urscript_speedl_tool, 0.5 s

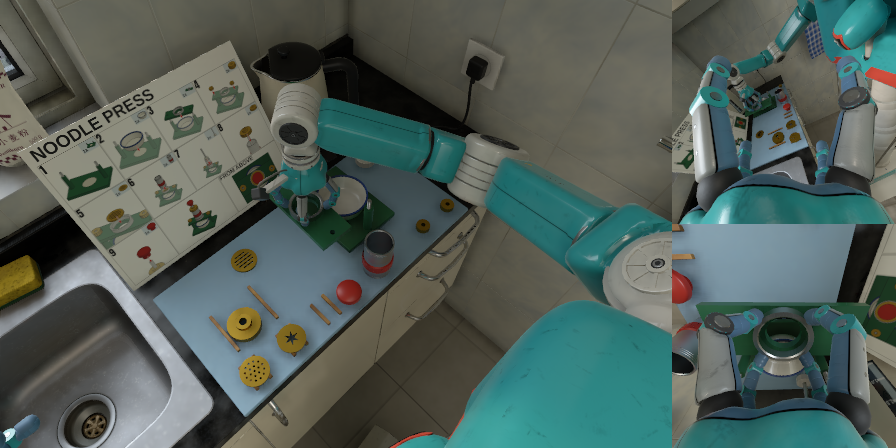R -63 664 488, -1 100 1, 5 -1 100, 59, tips 0 -38 123, 37 0 123, 0 34 123, -35 0 123. L -253 429 22, 79 14 59, 60 -34 -73, 126, tips 0 73 123, 73 0 123, 0 -73 123, -73 0 123. Base. Camera 771, -1 83 55, 100 1 0

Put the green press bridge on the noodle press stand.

speedl(in_tool([-0.114, 0.113, -0.061, 0.01, -0.02, -0.04]), a=5) # right
rq_move(166) # right
set_thumb([0.000, 0.000, 0.000]) # right
set_index([0.000, 0.000, 0.000]) # right
set_middle([0.000, 0.000, 0.000]) # right
set_ring([0.000, 0.000, 0.000]) # right
speedl(in_tool([0.000, 0.000, 0.000, 0.00, 0.00, 0.00]), a=5) # left
rq_move(0) # left
set_thumb([0.000, 0.000, 0.000]) # left
set_index([0.000, 0.000, 0.000]) # left
set_middle([0.000, 0.000, 0.000]) # left
set_ring([0.000, 0.000, 0.000]) # left
set_base([0.000, 0.000, 0.000])
